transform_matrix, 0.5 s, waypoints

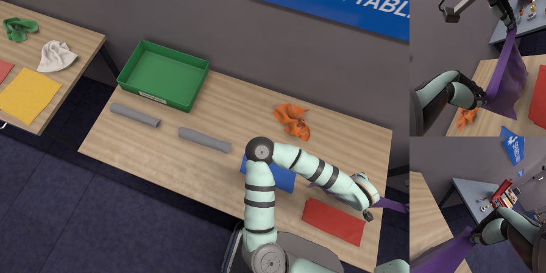R 399 -223 303, 0 0 -100, 33 -94 0, 0, tips 10 31 106, 15 39 104, 2 40 106. L 400 -3 303, 1 0 -100, -87 50 -1, 0, tips 13 -31 105, 19 -43 106, 4 -43 106. Base. Camera 102 427 1122, 32 13 -94, 37 -93 0
right matrix: 0.942 0.334 -0.003 0.399 0.334 -0.942 -0.004 -0.223 -0.005 0.003 -1.000 0.303; gripper: 0.000; thumb: 0.010 0.031 0.106; index: 0.015 0.039 0.104; middle: 0.002 0.040 0.106
left matrix: -0.501 -0.865 0.007 0.400 -0.865 0.501 0.001 -0.003 -0.004 -0.006 -1.000 0.303; gripper: 0.000; thumb: 0.013 -0.031 0.105; index: 0.019 -0.043 0.106; middle: 0.004 -0.043 0.106
base: 0.000 0.000 0.000

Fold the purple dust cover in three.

right matrix: 0.942 0.335 0.001 0.422 0.335 -0.942 -0.003 -0.225 0.000 0.003 -1.000 0.283; thumb: 0.015 0.054 0.097; index: 0.016 0.031 0.101; middle: 0.004 0.033 0.102
left matrix: -0.496 -0.869 -0.001 0.422 -0.869 0.496 -0.001 -0.005 0.001 0.000 -1.000 0.283; thumb: 0.015 -0.051 0.097; index: 0.016 -0.030 0.100; middle: 0.004 -0.038 0.103
